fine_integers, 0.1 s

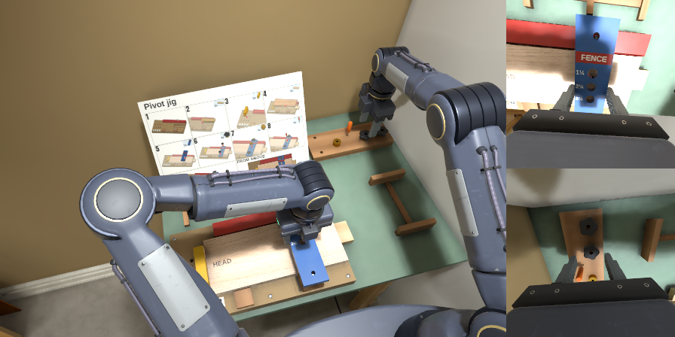R 648 -273 945, 0 0 -100, -100 0 0, 52. L 361 29 957, 0 0 -100, 0 -100 0, 58. Base. Camera 81 177 1673, 57 -10 -82, -23 -97 -4
64803,-27304,94472,22229,-22152,-4,5227,36114,2908,95657,31377,71,21,5770,0,0,0

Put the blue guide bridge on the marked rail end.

64802,-27297,94479,22227,-22149,13,5227,36051,2879,95210,31380,74,10,4766,3,2,1
